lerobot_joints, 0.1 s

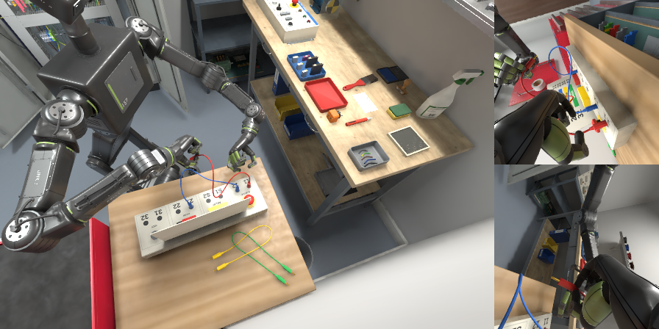R joints 67 74 -64 130 102 -41 -66, 410 -148 181, 60 23 -76, -23 97 12, 0, tips 17 35 106, 19 54 107, 7 44 67, -10 42 60, -22 40 54. L joints 57 10 -53 64 110 -58 -143, 567 -119 102, 55 -74 -40, 80 60 -2, 15, tips 18 -25 106, 17 -68 108, 6 -43 74, -10 -41 65, -21 -40 59. Torso joints 468. Base. Camera 652 -536 894, -9 49 -87, 97 26 4
{"right_j1.pos": 66.8, "right_j2.pos": 73.6, "right_j3.pos": -63.6, "right_j4.pos": 130.3, "right_j5.pos": 101.6, "right_j6.pos": -41.1, "right_j7.pos": -65.5, "right_grip.pos": 0, "right_thumb_x.pos": 17.2, "right_thumb_y.pos": 34.5, "right_thumb_z.pos": 106.3, "right_index_x.pos": 19.1, "right_index_y.pos": 53.5, "right_index_z.pos": 107.3, "right_middle_x.pos": 6.9, "right_middle_y.pos": 43.9, "right_middle_z.pos": 67.5, "right_ring_x.pos": -9.8, "right_ring_y.pos": 41.7, "right_ring_z.pos": 59.8, "right_little_x.pos": -21.5, "right_little_y.pos": 40.1, "right_little_z.pos": 54.0, "left_j1.pos": 56.8, "left_j2.pos": 10.0, "left_j3.pos": -53.1, "left_j4.pos": 63.9, "left_j5.pos": 110.3, "left_j6.pos": -58.4, "left_j7.pos": -142.6, "left_grip.pos": 16, "left_thumb_x.pos": 17.5, "left_thumb_y.pos": -25.4, "left_thumb_z.pos": 106.2, "left_index_x.pos": 17.1, "left_index_y.pos": -67.9, "left_index_z.pos": 108.0, "left_middle_x.pos": 6.4, "left_middle_y.pos": -43.3, "left_middle_z.pos": 74.3, "left_ring_x.pos": -10.3, "left_ring_y.pos": -41.4, "left_ring_z.pos": 64.8, "left_little_x.pos": -21.4, "left_little_y.pos": -39.5, "left_little_z.pos": 58.5, "t1.pos": 467.8, "forward.pos": 0.0, "left.pos": 0.0, "turn_left.pos": 0.0}

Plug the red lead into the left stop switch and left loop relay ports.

{"right_j1.pos": 66.9, "right_j2.pos": 73.7, "right_j3.pos": -63.5, "right_j4.pos": 130.2, "right_j5.pos": 101.9, "right_j6.pos": -41.2, "right_j7.pos": -65.6, "right_grip.pos": 0, "right_thumb_x.pos": 17.2, "right_thumb_y.pos": 35.5, "right_thumb_z.pos": 105.3, "right_index_x.pos": 19.9, "right_index_y.pos": 50.4, "right_index_z.pos": 105.5, "right_middle_x.pos": 6.8, "right_middle_y.pos": 43.9, "right_middle_z.pos": 67.1, "right_ring_x.pos": -10.0, "right_ring_y.pos": 41.8, "right_ring_z.pos": 59.3, "right_little_x.pos": -21.3, "right_little_y.pos": 40.1, "right_little_z.pos": 54.0, "left_j1.pos": 57.1, "left_j2.pos": 10.1, "left_j3.pos": -53.2, "left_j4.pos": 64.1, "left_j5.pos": 110.5, "left_j6.pos": -58.5, "left_j7.pos": -142.2, "left_grip.pos": 16, "left_thumb_x.pos": 17.5, "left_thumb_y.pos": -25.4, "left_thumb_z.pos": 106.0, "left_index_x.pos": 17.0, "left_index_y.pos": -68.1, "left_index_z.pos": 107.5, "left_middle_x.pos": 6.5, "left_middle_y.pos": -43.3, "left_middle_z.pos": 74.5, "left_ring_x.pos": -10.3, "left_ring_y.pos": -40.4, "left_ring_z.pos": 65.5, "left_little_x.pos": -21.6, "left_little_y.pos": -39.6, "left_little_z.pos": 59.3, "t1.pos": 466.3, "forward.pos": 0.0, "left.pos": 0.0, "turn_left.pos": 0.0}
